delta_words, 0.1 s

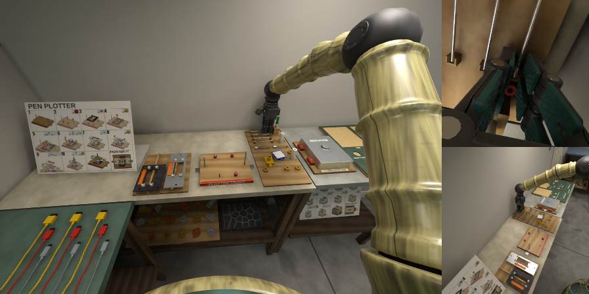R 261 521 802, 4 100 0, -7 0 100, 13. Base. Head -3 39. Camera 550, 0 63 78, 100 0 0

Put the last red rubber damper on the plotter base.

R up 4 close 13 B500500500
